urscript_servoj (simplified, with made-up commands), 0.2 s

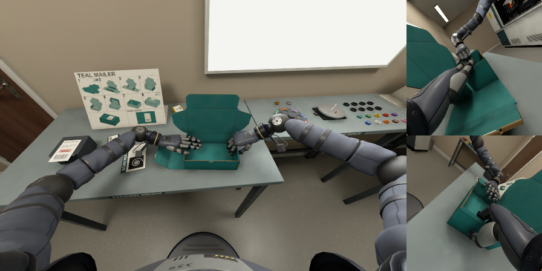R joints 66 53 -81 94 119 -55 -68, 487 -149 888, -1 19 -98, -3 98 19, 8, tips 16 36 122, 21 59 126, 4 59 125, -12 60 121, -28 58 110. L joints 46 40 -60 79 126 -62 -81, 499 92 858, -9 -49 -87, 0 87 -49, 28, tips 56 -104 74, 27 -144 97, 4 -150 106, -18 -144 98, -39 -123 85. Torso joints 700. Base. Head 0 48. Camera 127 1 1410, 67 0 -74, 0 -100 0
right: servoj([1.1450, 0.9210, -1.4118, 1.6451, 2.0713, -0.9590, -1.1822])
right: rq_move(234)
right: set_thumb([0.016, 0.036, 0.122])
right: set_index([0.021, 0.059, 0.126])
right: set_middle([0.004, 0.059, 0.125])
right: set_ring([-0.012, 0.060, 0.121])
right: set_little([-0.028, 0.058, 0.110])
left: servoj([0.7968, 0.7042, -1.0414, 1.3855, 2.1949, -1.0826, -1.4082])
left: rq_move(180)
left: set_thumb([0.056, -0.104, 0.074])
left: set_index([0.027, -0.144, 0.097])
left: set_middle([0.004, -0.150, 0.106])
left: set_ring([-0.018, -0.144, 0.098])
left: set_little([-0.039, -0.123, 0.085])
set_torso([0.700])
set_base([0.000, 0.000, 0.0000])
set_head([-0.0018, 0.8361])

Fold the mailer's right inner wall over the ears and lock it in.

right: servoj([1.0930, 0.8900, -1.3761, 1.5411, 2.1858, -1.0342, -1.2781])
right: rq_move(255)
right: set_thumb([0.018, 0.058, 0.113])
right: set_index([0.020, 0.042, 0.119])
right: set_middle([0.005, 0.051, 0.121])
right: set_ring([-0.012, 0.059, 0.120])
right: set_little([-0.027, 0.054, 0.109])
left: servoj([0.8002, 0.6944, -1.0531, 1.3650, 2.1904, -1.0943, -1.3969])
left: set_thumb([0.055, -0.104, 0.074])
left: set_middle([0.004, -0.153, 0.102])
left: set_little([-0.039, -0.122, 0.086])
set_base([0.000, 0.000, -0.0001])
